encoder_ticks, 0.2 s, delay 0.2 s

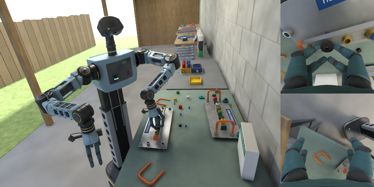R joints 52 73 -51 97 -99 93 44, 459 -417 1030, 0 1 -100, -91 42 0, 112, tips 18 -65 131, 19 65 131, -19 65 131, -19 -65 131. L joints 90 14 -115 102 -114 72 -155, 437 22 929, 29 10 -95, -32 95 0, 29, tips 18 22 131, 19 -23 131, -19 -8 126, -19 8 126. Torso joints 795. Base. Camera 1120 -601 1607, -73 54 -43, 63 76 -12
2643,2884,1470,3151,916,3109,2553,112,18,-65,131,19,65,131,-19,65,131,-19,-65,131,3067,2207,737,3214,750,2868,285,29,18,22,131,19,-23,131,-19,-8,126,-19,8,126,795,0,0,2048

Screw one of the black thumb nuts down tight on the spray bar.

2643,2884,1470,3150,916,3109,2553,112,19,-64,131,19,64,131,-19,65,131,-19,-65,131,3030,2161,781,3129,819,2978,567,40,18,28,131,19,-28,131,-19,-27,130,-19,27,130,795,0,0,2048
